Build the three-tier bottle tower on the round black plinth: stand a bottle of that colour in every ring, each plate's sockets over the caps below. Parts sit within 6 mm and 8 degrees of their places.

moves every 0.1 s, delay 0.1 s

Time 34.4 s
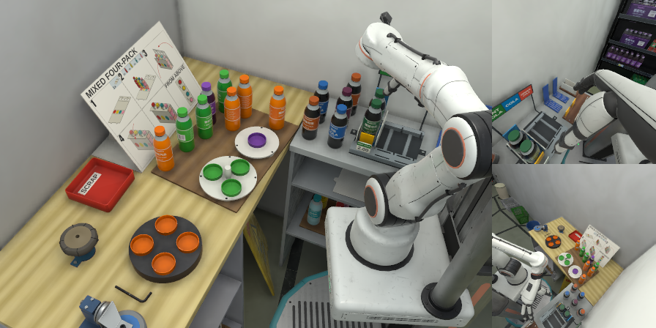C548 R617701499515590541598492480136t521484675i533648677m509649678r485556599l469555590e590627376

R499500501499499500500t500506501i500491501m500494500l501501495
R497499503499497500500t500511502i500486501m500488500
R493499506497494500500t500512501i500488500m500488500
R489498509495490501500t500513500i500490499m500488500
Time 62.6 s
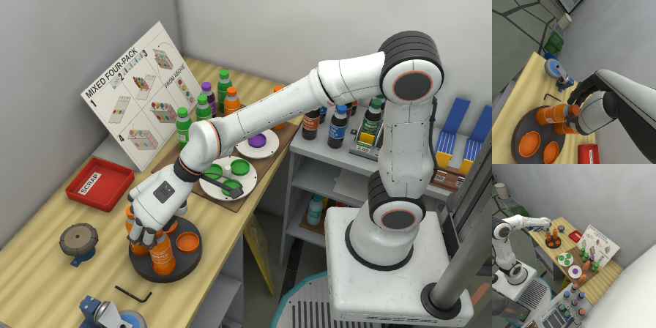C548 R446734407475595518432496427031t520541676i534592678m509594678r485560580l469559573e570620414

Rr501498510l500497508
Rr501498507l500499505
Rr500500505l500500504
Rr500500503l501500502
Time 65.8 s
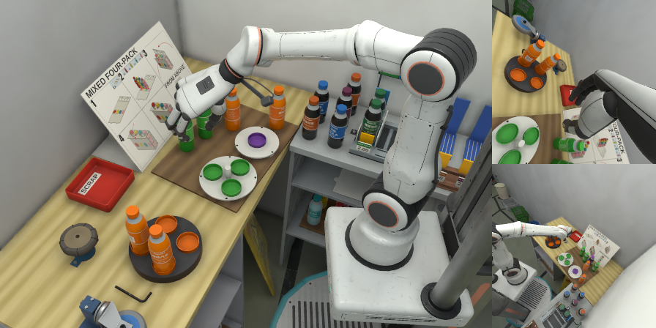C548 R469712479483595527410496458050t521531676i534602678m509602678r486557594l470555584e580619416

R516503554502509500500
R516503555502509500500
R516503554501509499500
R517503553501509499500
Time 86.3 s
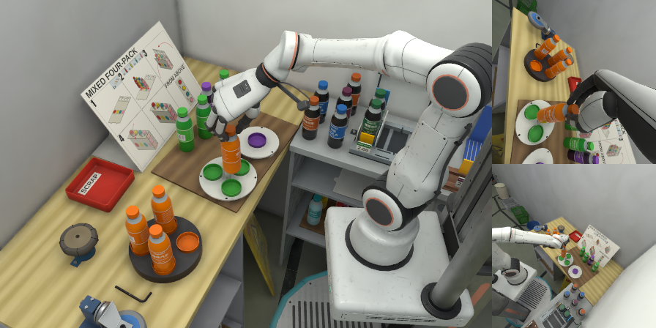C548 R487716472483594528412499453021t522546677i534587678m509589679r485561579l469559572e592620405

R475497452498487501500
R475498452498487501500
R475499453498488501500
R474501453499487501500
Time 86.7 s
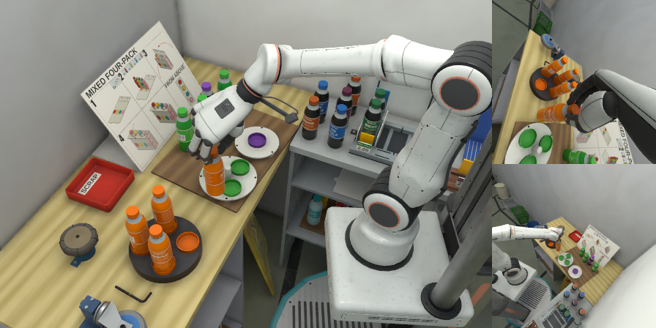C548 R476716451479595524422498438021t522546677i534587678m509589679r485561579l469559572e592619407

R475503455499488501500
R477506456498489501500
R480508461498492501500
R484512470499495501500t500527491m499484493
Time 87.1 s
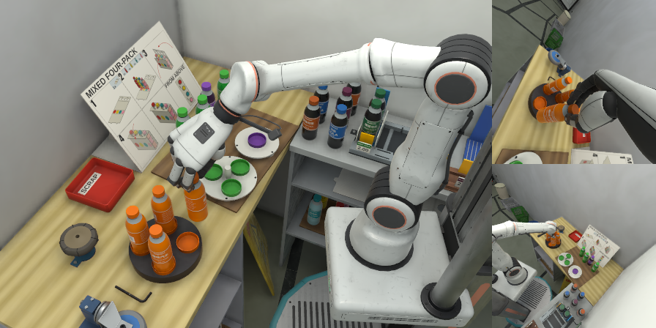C548 R464719430476595519434498425021t522546677i534587678m509589679r485561579l469559572e587619411

R489514479
R494514488
R498512496
R500508499
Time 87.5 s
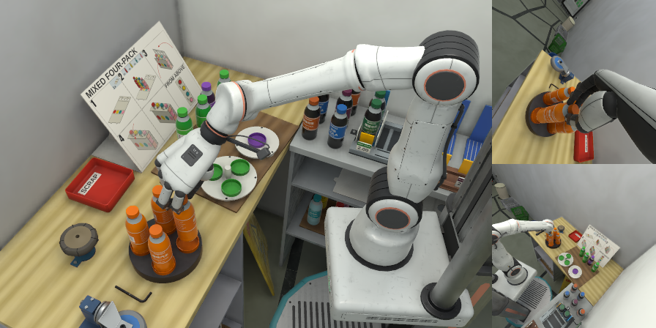C548 R461725424475595519435498424021t522546677i534587678m509589678r485561579l469559572e583619413

R500505500499500501500
hold
hold
hold
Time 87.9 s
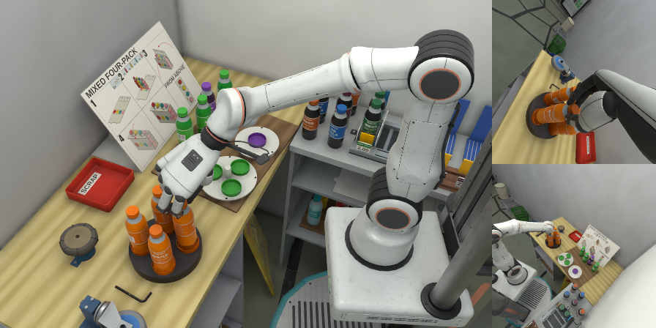C548 R460727423474595518435497424021t522546677i534587678m509589678r485561579l469559572e583619413

hold
hold
R501499501
hold
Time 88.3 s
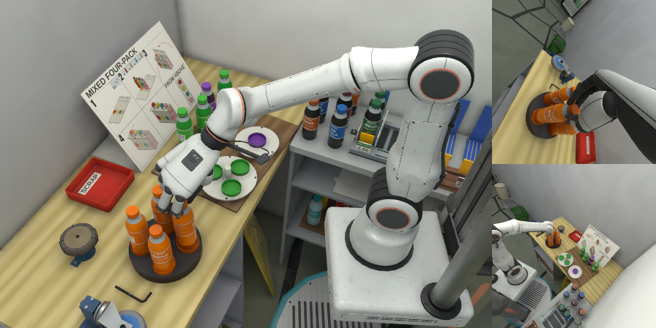C548 R460727424474595518435497424021t522546677i534587678m509589678r485561579l469559572e583619413

hold
hold
R501503501
R501508501
R501511501
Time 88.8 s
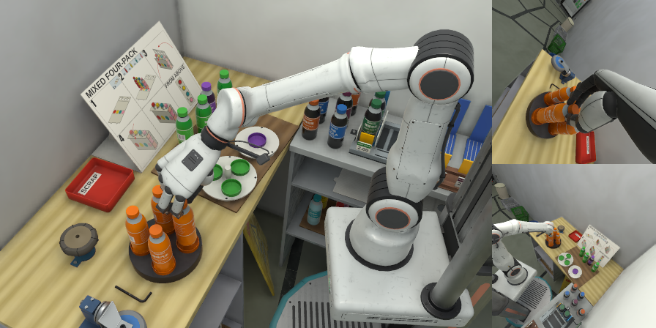C548 R461728424474595518435497424021t522546677i534587678m509589678r485561579l469559572e582619413

R501511500
R501509500
R501507500t500520494i498492498m499488495
R501504500t500507498i499497499m500496498
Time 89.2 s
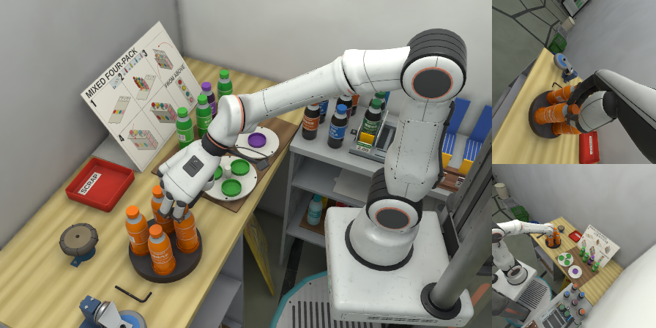C548 R461733424474595518435497424021t522546677i534587678m509589678r485561579l469559572e579619414

Rt500499500i500501500m500501500
Rt500499500i500501500
Rt500498500i500502500m500502500
Rt500498500i500502500m500502500
Rt500494500i500506500m500505500r500499502l500499502
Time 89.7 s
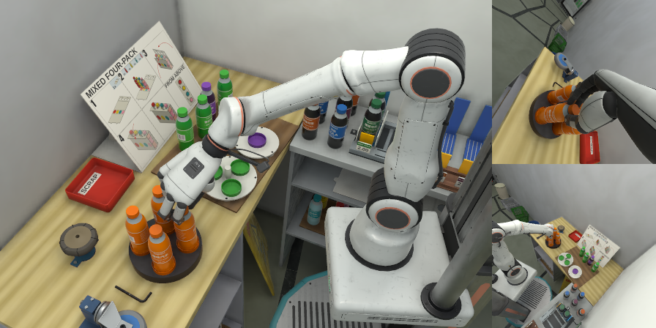C548 R461733424474595518435497424026t521543677i534590678m509592679r485561579l469559572e579619414

Rt500493500i500508500m500506500
Ri500505500m500504499r500497508l501497507
Rr500498505l501499504
Rr501496506l501498507
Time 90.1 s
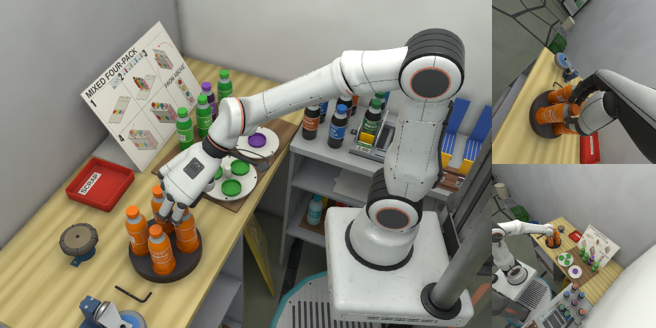C548 R461733424474595518435497424039t521537677i534597678m509597678r486558585l469557577e579619414

Rr501497505l501499506
hold
Rr500500503
Rl501500501
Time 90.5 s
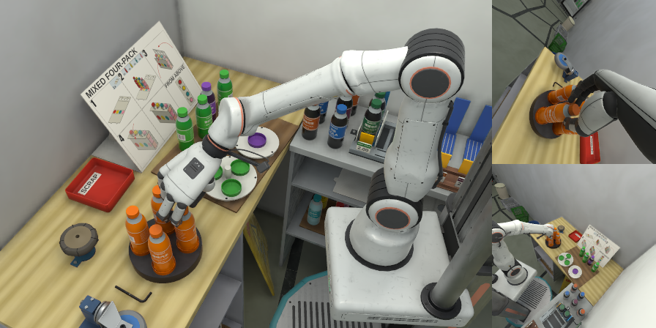C548 R461733424474595518435497424040t521536677i534597678m509597678r487555591l470556584e579619414

R501498500t500499500i500501500m500501500r499501502
R501493500
R500486501r500501502
R500475502
R502466504r500501501
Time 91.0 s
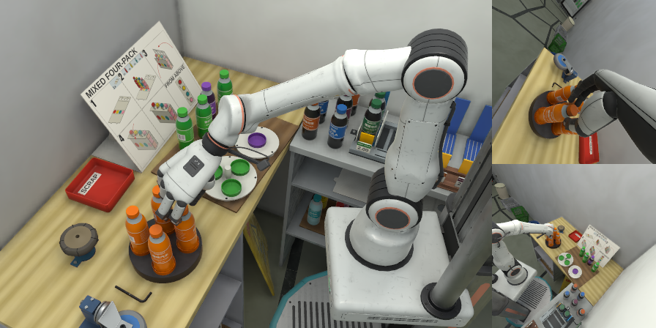C548 R461728424474595518435497424041t521535677i534598678m509598678r486556593l470556584e582619413

R506462513499500500500
R511464526
R516480539499500499500
R519497547498500499500
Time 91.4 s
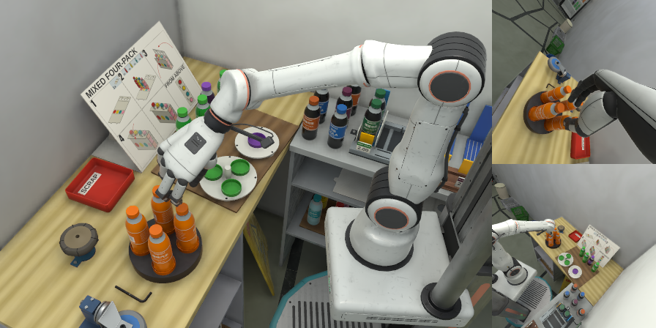C548 R464714432473595517435495424041t521535677i534598678m509598678r486557594l470556584e588619411

R520511549498500498500
R520516549499500498500
R520519549499501498500
R520519548499501498500
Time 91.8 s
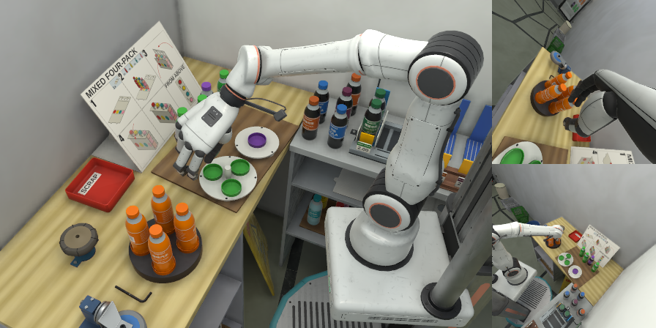C548 R472719452474596514436494424041t521535677i534598678m509598678r486557594l470556584e581619415

R521519549499500499500
R520520547499500499500
R519525544
R518531541499501498500
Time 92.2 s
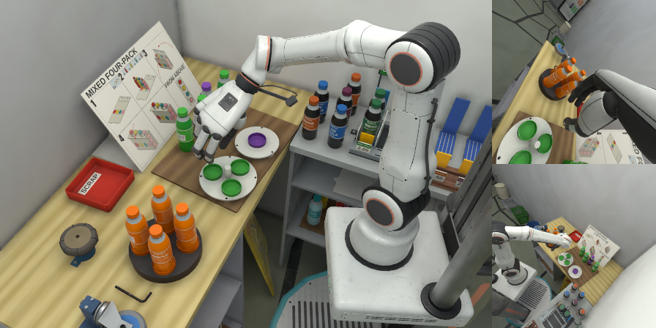C548 R482728474475596511435492424041t521535677i534598678m509598678r486557594l470556584e574620425

R514536532
R509537522500500499500
R506534512
R504529506
